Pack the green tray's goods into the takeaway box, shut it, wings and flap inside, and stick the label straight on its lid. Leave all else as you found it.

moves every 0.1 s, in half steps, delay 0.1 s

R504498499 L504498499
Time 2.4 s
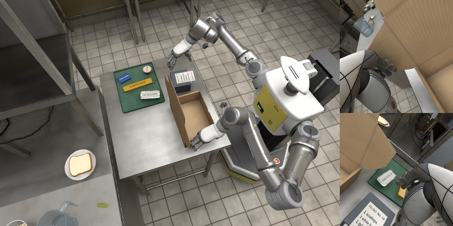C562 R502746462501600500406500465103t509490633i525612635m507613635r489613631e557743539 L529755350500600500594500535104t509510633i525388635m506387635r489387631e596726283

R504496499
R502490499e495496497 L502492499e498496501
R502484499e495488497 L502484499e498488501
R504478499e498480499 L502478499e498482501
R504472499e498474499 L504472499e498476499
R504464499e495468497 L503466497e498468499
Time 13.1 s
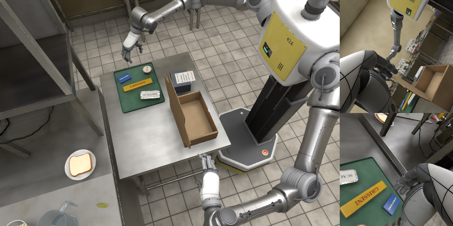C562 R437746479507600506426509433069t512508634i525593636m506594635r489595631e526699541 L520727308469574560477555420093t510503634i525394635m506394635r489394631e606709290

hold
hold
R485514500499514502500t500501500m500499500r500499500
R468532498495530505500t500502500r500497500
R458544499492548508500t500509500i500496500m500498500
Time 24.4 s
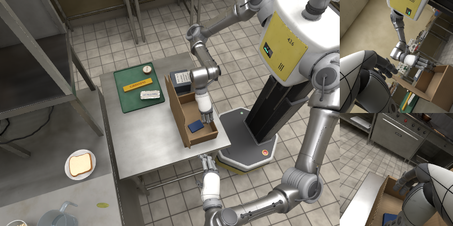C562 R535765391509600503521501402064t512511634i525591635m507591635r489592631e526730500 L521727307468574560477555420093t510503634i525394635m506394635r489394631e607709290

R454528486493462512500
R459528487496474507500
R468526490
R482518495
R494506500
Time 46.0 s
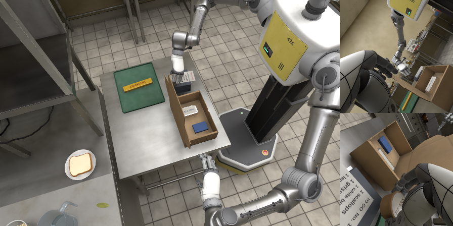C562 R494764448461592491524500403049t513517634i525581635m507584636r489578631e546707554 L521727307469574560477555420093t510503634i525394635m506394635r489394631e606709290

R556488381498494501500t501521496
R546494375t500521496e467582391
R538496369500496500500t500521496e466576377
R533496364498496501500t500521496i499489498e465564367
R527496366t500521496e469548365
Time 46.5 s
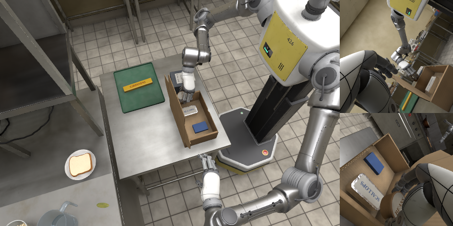C562 R506763415461592489527500404049t513517634i525581635m507584636r489578631e540728530 L521727307469574560477555420093t510503634i525394635m506394635r489394631e606709290

R522500369498498501500t500521496e474538368
R518504370498498501500t500521496e480530369
R515512390t500521496
R510520425t500521496
R506520461t500521496
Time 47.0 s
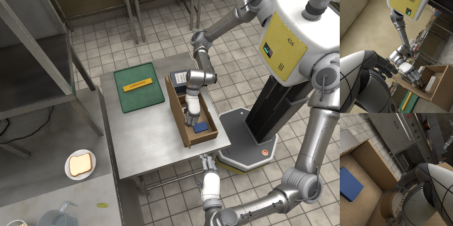C562 R510765383461592489529500404049t513517634i525581635m507584636r489578631e534738497 L521727307469574560477555420093t510503634i525394635m506394635r489394631e607709290

R501510489t500521496
Rt500521496
Rt500521496
Rt500521496
Rt500521496
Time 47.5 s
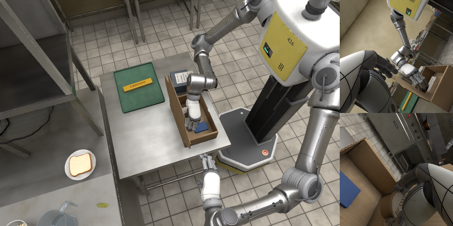C562 R511767380461591488529499404049t513517634i525581635m507584636r489578631e535739492 L521727307468574560477555420093t510503634i525394635m506394635r489394631e607709290

Rt500521496
R502500506t500521496
Rt500521496
Rt500521496
Rt500521496
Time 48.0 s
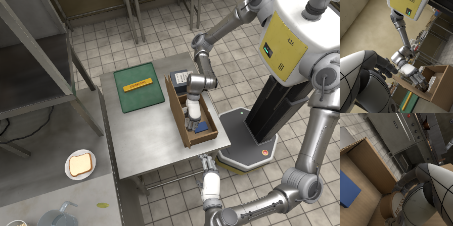C562 R510767380461591488529499404049t513517634i525581635m507584636r489578631e535739493 L521727307468574560477555420093t510503634i525394635m506394635r489394631e607709290

R501498502t500521496
R501500502t500521496
R501516502502498501500t500521496
R502538501t500521496
R502560501t500521496
R502574501t500521496
R502572501t500521496
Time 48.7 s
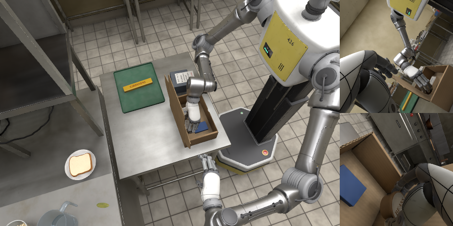C562 R510773379461591489530501405049t513517634i525581635m507584636r489578631e537741493 L521727307468574560477555420093t510503634i525394635m506394635r489394631e607709290

R501560502t500521496
R501544504t500521496
R503530503t500516498i499492499m500494499r500498500
R503516503t500505500i500497500m500498500r500499500
R502506501t500499500i500501500m500501500r500501500
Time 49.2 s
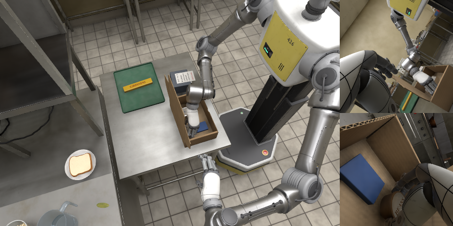C562 R510789379461591489530501404049t513517634i525581635m507584636r488578631e542745493 L521727307468574560477555420093t510503634i525394635m506394635r489394631e607709290

hold
Ri500501500m500501500r500501500
Rt500500499i500501500m500501500r500501500
Rt500498500i500503500m500503500r500503500
R501496504t499496500i500506500m500505500r500507500
R501486504t500497500m500503500r500510500
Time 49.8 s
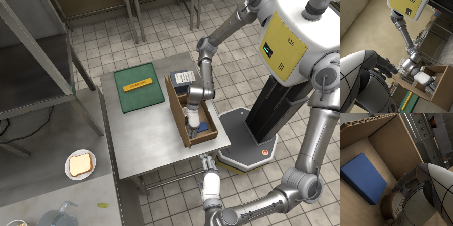C562 R511790379461591489530501405055t513514634i525584635m507587636r488580631e542745493 L521727307468574560477555420093t510503634i525394635m506394635r489394631e607709290

R501474504498500499500t500499500
R501452504t500501500
R500432508t501504500i499498500m500498499r500497500
R496418537t500503500i499499500m500499499
R489418574t500507500i499496500m500498500e475468561
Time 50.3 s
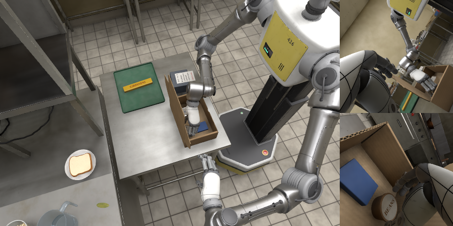C562 R511783380461591487530499405061t512512634i525588635m507590636r488590631e539743494 L521727307468574560477555420093t510503634i525394635m506394635r489394631e607709290

R484434606501500496500t500501500i500499500e482462592
R481450624499500490500t500502500i500499500
R476464636497502488500t500508500i500495500m500497500
R474474638499502488500t500500501i500499500m500499500
R472484637499500488500t500498500m500499500
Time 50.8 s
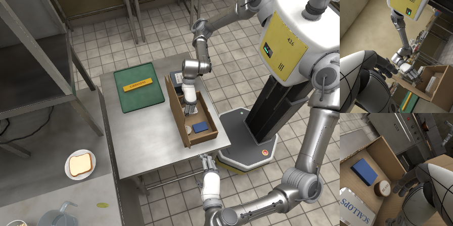C562 R507766402465593487530497405053t513517634i525586635m507587635r488586631e536732519 L521727307468574560477555420093t510503634i525394635m506394635r489394631e607709290

R471490633499500488500
R466498630499500488500e518414601
R459506630501500487500e515412585
R449512629503498489500e510416566
R436516622504496491500
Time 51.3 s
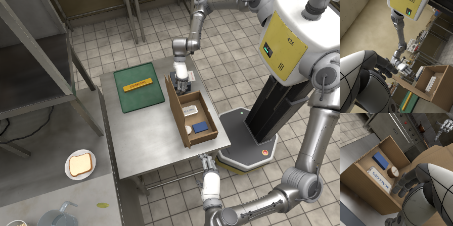C562 R499764439475596485529493405052t513517634i525585635m507586635r488586631e541711548 L521727307468574560477555420093t510503634i525394635m506394635r489394631e606709290

R417520606504496493500
R402520588507496496500
R386514561508494498500
R377508534508494500500
R370504509508496500500
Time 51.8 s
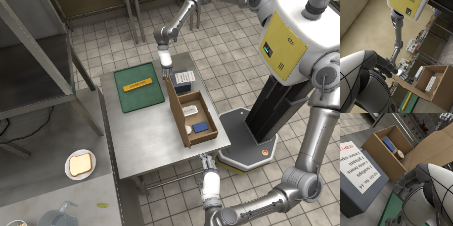C562 R476769464481597488533494406052t513517634i525585635m507586635r488586631e537700551 L521727308468574560477555420093t510503634i525394635m506394635r489394631e606709290

R365504494509496502500
R369504483507496502500
R380506478
R411508479
R446512486
